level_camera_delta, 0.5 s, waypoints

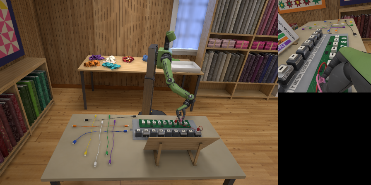R 425 897 1203, 2 77 -64, -100 0 -3, 3, tips 14 33 124, 16 57 126, 7 45 63, -10 44 55. Base. Camera 1801, 3 47 88, 100 -6 0

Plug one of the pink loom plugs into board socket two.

R500499500500500500497t502513496i502486495m500500501r500500500 B500500500
